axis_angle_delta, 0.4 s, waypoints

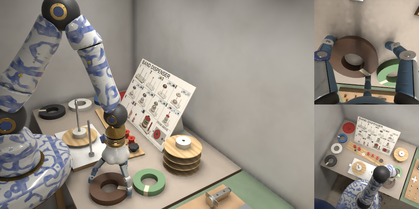R 337 -126 19, -4 -2 -100, 90 -43 -3, 130, tips 0 -85 145, 49 29 149, -64 43 147. Base. Camera 55 -776 676, 50 74 -46, 84 -54 4

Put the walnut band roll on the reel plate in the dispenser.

position: 0.0 -0.1 0.6; rotation: -0.93 -0.36 0.11 0.2; gripper: 11.7; thumb: 0.0 1.5 0.5; index: 0.2 0.1 0.0; middle: 1.0 -2.0 0.3
